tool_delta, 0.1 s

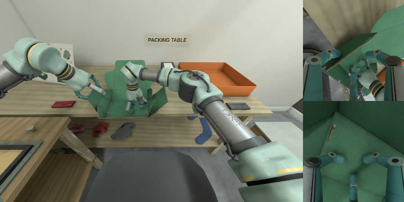R -97 454 438, -1 100 0, -100 -1 -3, 47, tips 0 -31 133, 28 16 133, -28 16 133. L -277 311 412, 22 88 43, -13 -41 90, 69, tips 0 40 142, 38 -22 145, -37 -21 144. Base. Head 0 42. Camera 456, 0 67 74, 100 0 0

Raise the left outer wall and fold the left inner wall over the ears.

R501500510500501500505t500499502i502503503m498500503 L547491473504505501533t500515504i520488503m488493502 B500500500 E501500
